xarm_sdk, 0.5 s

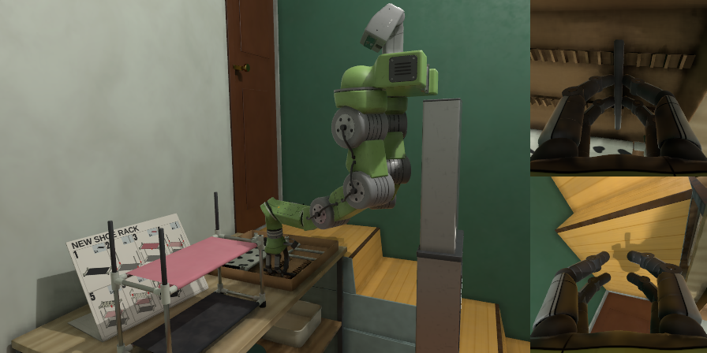R 313 -629 944, 24 -44 -86, 33 87 -36, 24, tips 18 -20 146, 18 20 146, -18 20 146, -18 -21 147. L 450 -37 805, 0 -14 -99, 4 99 -14, 7, tips 19 11 146, 18 -12 146, -18 -12 146, -18 11 146. Base. Camera -182 1253 1373, 46 -88 -14, -89 -46 -3
right.set_servo_cartesian([313.1, -628.6, 943.9, -157.5, 20.6, 167.5])
right.set_gripper_position(159)
right.move_thumb(18.5, -19.7, 146.5)
right.move_index(18.4, 19.9, 146.4)
right.move_middle(-18.4, 20.1, 146.2)
right.move_ring(-18.4, -20.6, 146.9)
left.set_servo_cartesian([450.3, -37.1, 805.2, -172.0, 0.1, 177.7])
left.set_gripper_position(46)
left.move_thumb(18.6, 10.8, 146.1)
left.move_index(18.4, -12.0, 146.2)
left.move_middle(-18.4, -11.5, 146.3)
left.move_ring(-18.4, 11.2, 146.4)
base.move(0.0, 0.0, 0.0)

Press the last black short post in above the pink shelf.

right.set_servo_cartesian([312.9, -628.5, 944.0, -157.5, 20.6, 167.5])
right.set_gripper_position(160)
right.move_thumb(18.5, -20.0, 146.2)
right.move_index(18.4, 19.8, 146.4)
right.move_middle(-18.4, 20.3, 146.3)
right.move_ring(-18.4, -20.5, 146.9)
left.set_servo_cartesian([455.3, -26.4, 845.4, -174.9, 2.2, 173.1])
left.set_gripper_position(0)
left.move_thumb(18.6, 2.2, 142.2)
left.move_index(18.4, 0.7, 141.0)
left.move_middle(-18.4, 1.5, 140.6)
left.move_ring(-18.4, -1.0, 140.7)
